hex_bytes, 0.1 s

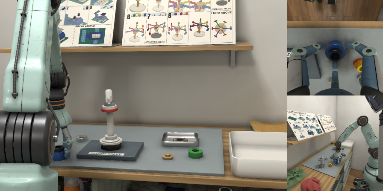R -295 415 1150, 0 100 -1, -76 0 66, 67, tips 0 -42 147, 36 21 147, -36 21 146. Base. Camera 450, -1 20 98, 100 3 0

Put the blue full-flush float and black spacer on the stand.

80080080080080080090980084D8017CB7E680082E7E1800800800800
